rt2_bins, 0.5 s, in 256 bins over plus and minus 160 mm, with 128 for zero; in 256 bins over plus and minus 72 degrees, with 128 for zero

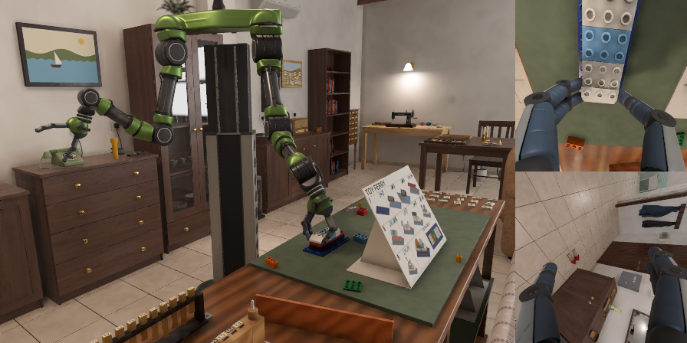R 468 -592 1175, 61 -60 -52, 36 -38 85, 126, tips 0 -75 146, 12 74 147, -12 74 147. L 582 442 862, 0 -3 -100, 55 83 -2, 41, tips 0 27 143, 12 -31 146, -12 -31 146. Base. Camera 1803 413 1350, -97 -14 -20, -14 99 -3

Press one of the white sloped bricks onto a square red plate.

0 128 128 128 128 128 128 0 128 128 128 128 128 128 128 128 128 128 128 124 128 128 128 202 128 128 128 128 128 128 128 128 128 128 128 128
